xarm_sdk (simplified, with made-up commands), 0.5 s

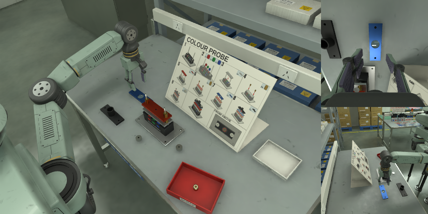R 713 341 104, 0 -1 -100, 100 -2 0, 56. Base. Camera 267 -413 820, 41 56 -72, 73 -67 -11
arm.set_servo_cartesian([713.1, 340.8, 103.9, -179.7, 0.4, 88.7])
arm.set_gripper_position(395)
base.move(0.0, 0.0, 0.0)

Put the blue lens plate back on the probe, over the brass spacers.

arm.set_servo_cartesian([716.4, 350.8, 63.2, -180.1, 0.0, 88.7])
base.move(-0.1, 0.0, 0.0)
